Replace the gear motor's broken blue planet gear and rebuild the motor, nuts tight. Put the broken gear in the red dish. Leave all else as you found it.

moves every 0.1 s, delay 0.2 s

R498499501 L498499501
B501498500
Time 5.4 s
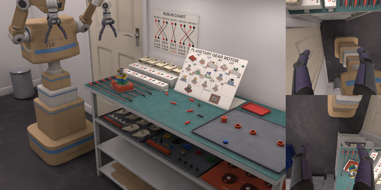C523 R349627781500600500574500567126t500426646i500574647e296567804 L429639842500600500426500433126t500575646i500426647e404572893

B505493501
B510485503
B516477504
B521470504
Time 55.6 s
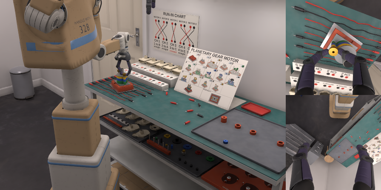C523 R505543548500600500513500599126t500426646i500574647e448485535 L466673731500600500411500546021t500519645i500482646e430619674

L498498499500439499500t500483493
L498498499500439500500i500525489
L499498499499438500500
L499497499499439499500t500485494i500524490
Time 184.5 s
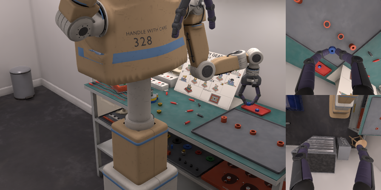C523 R531543455500600500574500568126t500426646i500574647e479484480 L627667607499600499400499510014t500513646i500482647e563617590

hold
hold
B493498506
B480494515
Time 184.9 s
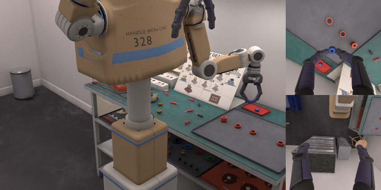C523 R531543454500600500574500568126t500426646i500574647e479484480 L628665609500600500400500508015t500513646i500481647e565617591

B466489526
B455485534
B446482541
B443481544
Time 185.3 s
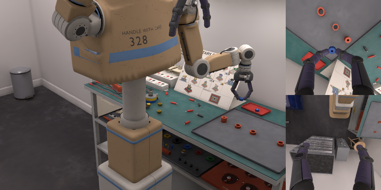C523 R528543461499600500570500572126t500426646i500574647e473484484 L616666621500600500400500503015t500513646i500481647e556617598

B443481544
B447483540
B455486534
B468490525
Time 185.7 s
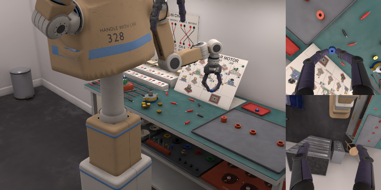C523 R515543479500600500560500580126t500426646i500574647e461484493 L583665647500600500400500490015t500513646i500481647e528617616

B482494515
B491498509
B489503515
B480506529
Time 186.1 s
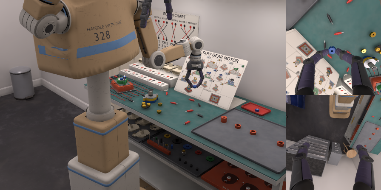C523 R508542487500600500555500583126t500426646i500574647e453485499 L566665659500600500401500484015t500513646i500481647e510617627

B470509544
B462511557
B456513566
B452513572
